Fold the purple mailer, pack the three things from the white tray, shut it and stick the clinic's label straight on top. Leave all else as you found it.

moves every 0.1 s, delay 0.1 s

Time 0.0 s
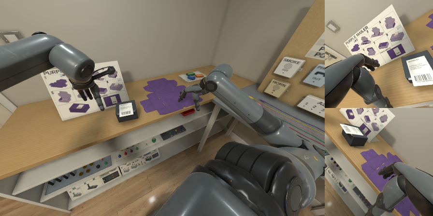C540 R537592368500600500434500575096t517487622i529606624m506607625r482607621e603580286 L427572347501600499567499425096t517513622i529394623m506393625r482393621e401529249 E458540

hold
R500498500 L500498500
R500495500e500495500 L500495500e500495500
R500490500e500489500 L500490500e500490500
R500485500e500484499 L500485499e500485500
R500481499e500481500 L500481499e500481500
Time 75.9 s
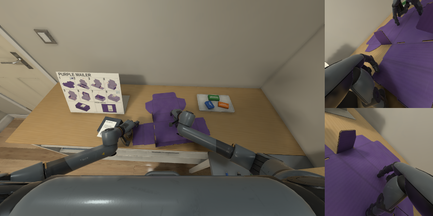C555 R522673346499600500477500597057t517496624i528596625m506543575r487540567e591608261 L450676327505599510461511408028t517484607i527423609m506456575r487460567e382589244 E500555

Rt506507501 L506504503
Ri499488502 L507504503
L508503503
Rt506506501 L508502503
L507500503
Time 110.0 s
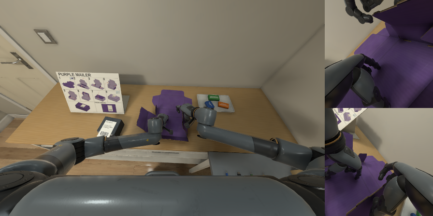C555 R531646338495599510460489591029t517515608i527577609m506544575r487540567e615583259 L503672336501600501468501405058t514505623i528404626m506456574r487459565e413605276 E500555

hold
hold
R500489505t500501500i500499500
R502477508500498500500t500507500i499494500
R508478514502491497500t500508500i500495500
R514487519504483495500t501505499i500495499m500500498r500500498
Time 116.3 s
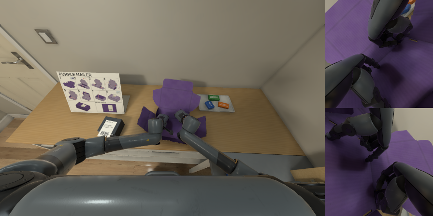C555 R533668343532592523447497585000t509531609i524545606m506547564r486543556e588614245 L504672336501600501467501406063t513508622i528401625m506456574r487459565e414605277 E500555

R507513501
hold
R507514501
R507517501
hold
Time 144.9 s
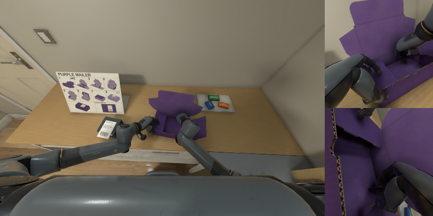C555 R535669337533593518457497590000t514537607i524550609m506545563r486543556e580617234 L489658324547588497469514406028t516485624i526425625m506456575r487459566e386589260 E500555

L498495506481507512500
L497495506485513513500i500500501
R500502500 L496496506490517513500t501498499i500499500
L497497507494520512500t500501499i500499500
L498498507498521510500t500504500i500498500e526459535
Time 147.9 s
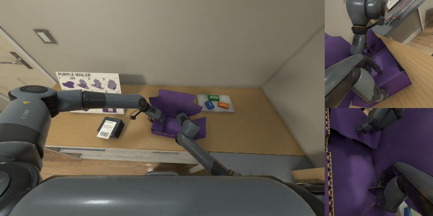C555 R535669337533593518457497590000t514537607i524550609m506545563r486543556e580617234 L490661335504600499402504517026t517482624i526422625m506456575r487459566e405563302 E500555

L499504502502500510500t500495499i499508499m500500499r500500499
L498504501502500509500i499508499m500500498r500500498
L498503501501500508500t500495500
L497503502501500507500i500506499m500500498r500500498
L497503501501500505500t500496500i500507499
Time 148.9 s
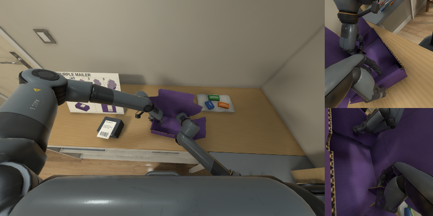C555 R535669337533593518457497590000t514537607i524550609m506545563r486543556e580617233 L488663336482598503403482518017t517475622i526428625m506456572r487459564e414555308 E500555

L498501500
Lt500498500i499507499
hold
Lt500497500
hold
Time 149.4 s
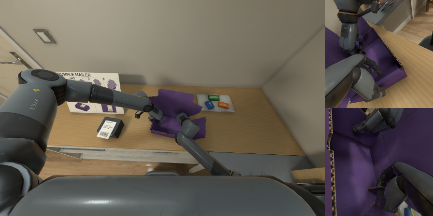C555 R535669337532593518457497590000t514537608i524550609m506545563r486543556e579617233 L487664337482598503403482518015t517474623i526429625m506456572r487459564e413555308 E500555

hold
Lt500497500i499507499
hold
hold
Lt501496499i500507499
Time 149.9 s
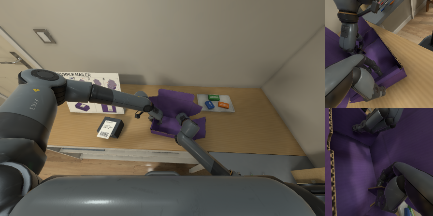C555 R535669337532593518457497590000t514537608i524550609m506545563r486543556e579617233 L487664337482598503403482518014t516473623i526430625m506456572r487459564e413555308 E500555

Li500507499
Lt501496499i500508498
Lt500495499i499509498m500500499
Lt500494499i499510498r500500499
Lt500492499m500500499
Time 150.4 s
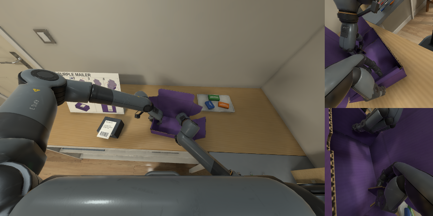C555 R535669337532593518457497590000t514537608i524550609m506545563r486543556e580617233 L487664336482598503403482518012t516472623i525432625m506456572r487459564e413555307 E500555

L499500500500500498500t501491498i499510497m500500499
L497500500498500492500t501489498i499511497m500500499r500500499
L496500500497500487500t502488497i499512497m500500499
L496501500497500486500t502488497i499511497m500500499
L498501500498500488500t502488496i499512496m500500499r500499499
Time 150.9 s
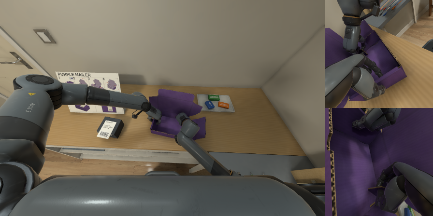C555 R535669337532593518457497590000t514537608i524550609m506545563r486543556e580617233 L486663336493600501402493518005t516468623i525437624m506456570r487459562e408559304 E500555

L499501499t502487497i499513496m500500499
L501501499500500500500t502487496i499514495m500500499
L503501499501500507500t503487496i499516494m500500499r500500499e512487511
L504501499502500512500t503485495i499517493m500500499
L504501499502501514500t503483495i498518493m500500499r500500499
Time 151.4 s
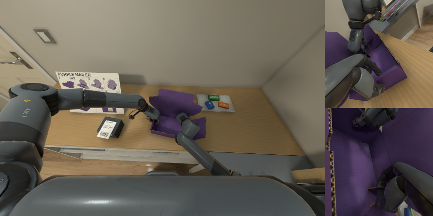C555 R535669337533593518457497590000t514537608i524550609m506545563r486543556e580617233 L486664336499600500401499517003t515467622i525438624m506456569r487458561e407561303 E500555

L503500499502501512500t503482494m500500499r500500499
L502500500t503480493i498518493m500500499
L501500500500500502500t504477492i499518493m500500499r500500499
hold
Lt504475491i498520492m500500499
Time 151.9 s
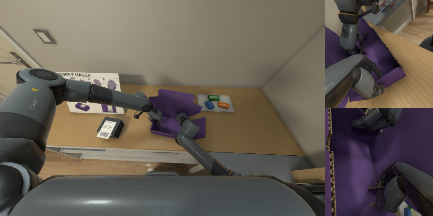C555 R535669337533593518457497590000t514537608i524550609m506545563r486543556e579617233 L487664336484599503403483517004t515468623i525440624m506456567r487459560e413555307 E500555

hold
Lt504474489i498522490m500500499r500499499
L500500499t504473489
L500499498t505472488i498523489m500500499
Lt505471488i498524489r500500499
Lt505470487i498525488m500499499
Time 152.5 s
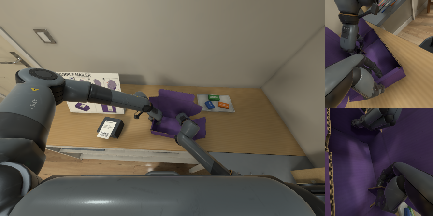C555 R535669337532593518457497590000t514537608i524550609m506545563r486543556e580617233 L487663336484599502403484517004t515468623i525440624m506456566r487458558e413554307 E500555

hold
Lt505469486i498526487m500500499r500500499
Lt506468485i498527486m500500499
hold
hold
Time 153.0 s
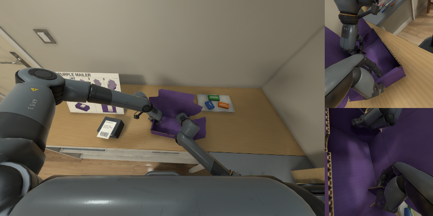C555 R535669337532593518457497590000t514537608i524550609m506545563r486543556e580617233 L487663336484599502403483517003t515467623i525441623m506455564r487458557e413554307 E500555

hold
L501499500t505470486i498523489r500499499
hold
L501499501500501496500t505470486i498523488m500500499
L500500502499501490500
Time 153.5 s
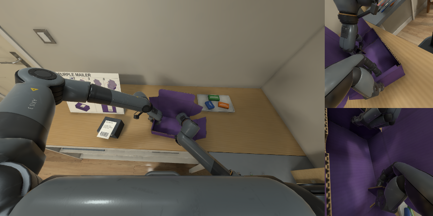C555 R535669337533593518457497590000t514537608i524550609m506545563r486543556e580617233 L486663335484599502403484517000t516464622i524445623m506455564r486457556e413554307 E500555

L498501502498501486500
L497501502498501485500
L497500501497501484500
L498500501497500484500
L498501501497500484500
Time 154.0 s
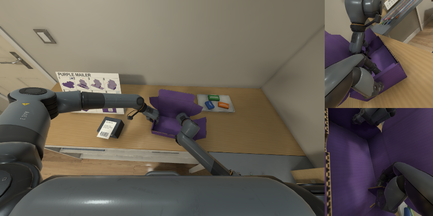C555 R535669337533593518458497590000t514537608i524550609m506545563r486543556e580617233 L486664336510599499402510518000t516462622i524443623m506455563r486457556e404565300 E500555

L498501500497501484500t505473487i498525486
L498501500497501484500
L498501500497500485500
L499501499498500489500
Lt505476488i498528484
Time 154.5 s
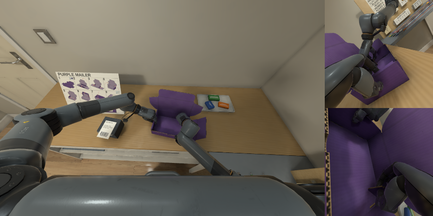C555 R535669337533593518458497590000t514537608i524550609m506545563r486543556e580617233 L486664336537593495409537516000t515460621i525442624m506455563r486457556e400578290 E500555

hold
hold
L504500499499502506500t504479491i498526487e503489510
L506501499500502513500t503482493i498522489e506479518
L506503499502501517500t503485494i498520490
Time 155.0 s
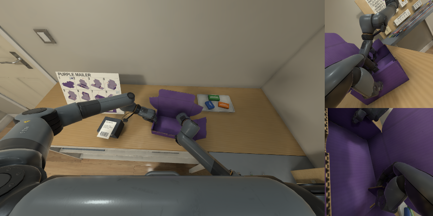C555 R535669337533593518458497591000t514537608i524550609m506545563r486543556e580617233 L486664336533594494407534517000t515460621i525442624m506455563r486457556e400578291 E500555

L506506499503501518500t503486495i499518492
L506509499503501519500t503487496i499516493
L505512499502500518500t502487496
L504514500501500511500t503486496i499514494
L501516500t503485495
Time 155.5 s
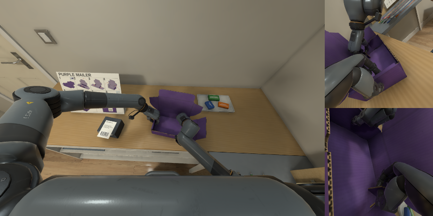C555 R535669337533593519458497591000t514537608i524550609m506545563r486543556e580617234 L487665337503600499402503518000t515464622i524445622m506455562r486457556e406565302 E500555

L499516500i499511496
L499517500
Lt503484494i499509496
L498516500499500501500
hold
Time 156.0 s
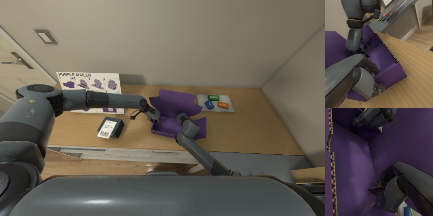C555 R535669338533593519458497590000t514537608i524550609m506545563r486543556e580617235 L487666337501600500402501518000t516466622i524447622m506455560r486457556e407564303 E500555

Lt503483495
hold
L498513500
L500506500499501500500e503501502
L501498499
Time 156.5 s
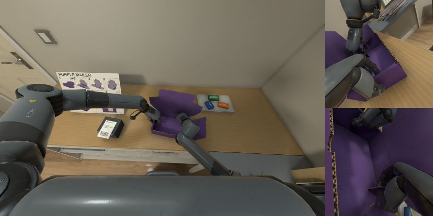C555 R535669338533593519457497590000t514537608i524550609m506545563r486543556e580617234 L487666337501600500402501518000t516467623i524447622m506455560r486457556e407564303 E500555

R499502502499499500500 L502497498499499499500
R499502502499497500500 L502498497499497499500
R499502502500495500500 L502499495500495500500
R498503503500494500500 L501500494500494500500
R497503504499494500500 L501500495500494500500
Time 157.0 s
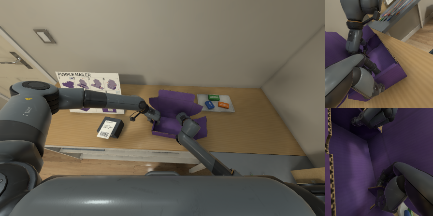C555 R535669338532593520453497588000t514537608i524550609m506545563r486543556e581617234 L487665334502600499401502513000t516466623i524446622m506455563r486457556e406561303 E500555

R497503504499493500500 L501500496500494500500
R497503504500493500500 L501499495500494500500
R497502503500494501500 L501499495500494499500e501487503
R497502502499495501500 L502499496500496499500e502490503
R497502502499496500500 L502499497500497500500
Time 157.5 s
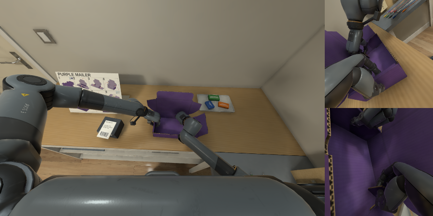C555 R534669340529593523445497583000t514536608i524550609m506545563r486543556e584615237 L487665331502600499400502503000t516466623i524446622m506455563r486457556e406556303 E500555

R498503502499497500500
hold
hold
R500504498499500500500t503511495i499490492 Lt502488496i499507497
R501506497498500500500t501504499i500496498 L501499500499501499500t501496499i500503499
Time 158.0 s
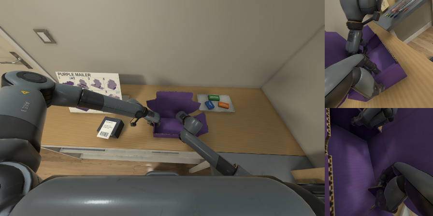C555 R534669341529593524442497582000t514536608i524550609m506545563r486543556e586615238 L487665330502600499400502501000t516466623i524446622m506455563r486457556e406554304 E500555

Rt500499500i500501500 Lt500501500i500499500
R500503499498500500500t500498500 L501498500t500501500i500499500
R500492500t500498500i500502500 L502486500500500501500t500501500i500498500
R502476500t500498500i500503500 L504474500t500501500i500498500
R506460497500497502500t501495500i501507500m500500502r500499502 L516467499501499501500t500506500i500493501m500500502r500501502
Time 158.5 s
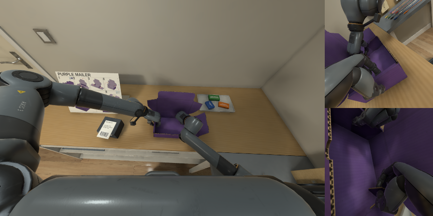C555 R534667339529593521443499582000t514534608i524552609m506545563r486543556e586614238 L488660330502600498400502502003t516469623i524443623m506455563r486457556e406553303 E500555

R511454493499493505500t502490501i501513500m500499505r500499505e513492499 L529471497t501513500i501486502m500500506r500502506e522470514
R521463488497487510500t503491500i501512500m500498507r500498506e544470494 L540490497500500501500t501517500i502481502m500501508r500503506e530491516
R530476484497482514500t503496499m500499507r500498506e563449493 L542513498t501512500m500501508r500502507e528519513
R532484485497481515500t501501499m500500506r500499505 L528530499i501491500r500501505e521531508
R529487485496482515500t501502500m500501504r500500504 L510539500m500500504
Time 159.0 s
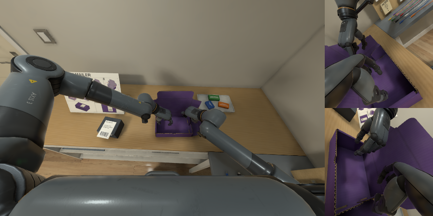C555 R543649334509597523427491568013t517525608i526566609m506543571r487540563e604601236 L505656329500600499400500501029t517485623i526424625m506456572r487460564e416547309 E500555

R524487486497484513500t500501500 L499535500r500500502
R521489489497488510500 L497522500
R520492491497490509500m500500501e517452510 L498513501
R521493492498490509500e508471502 L499511501e500511498
R529494489499494511500e503488486 L500512500e498514496
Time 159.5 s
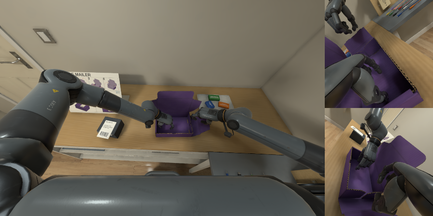C555 R555643327484597517416477549012t517526608i526566609m506544575r487540566e624569238 L506669329501600499400501501031t517486623i526421625m506456575r487460566e422558310 E500555

R539495485500500513500 L499512500e498515496
R544500483501510511500 L500507500
R544506485502519507500 L498506499
R538510490502521504500 Li500500501
R530509493502519503500
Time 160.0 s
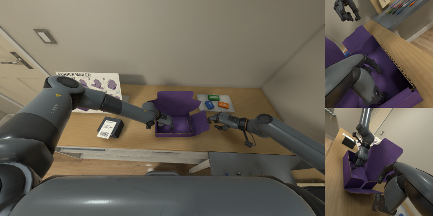C555 R574642320470592524429462559012t517526608i526566609m506544575r487540567e623567222 L506672330500600499400500501032t517487623i526421624m506456575r487460566e421563310 E500555

R519506496501512502500 Li500499501
Lt500498501
R502501501
hold
Li500498500
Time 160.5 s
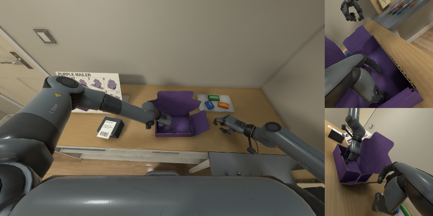C555 R581644318472591530439459568012t517526608i526566609m506544575r487540567e620569213 L506671329501600499400501501032t517487624i526422625m506456575r487460566e421562309 E500555

Lt499498500
hold
R500499499
hold
R500499500 Li500498500
Lt499498499
hold
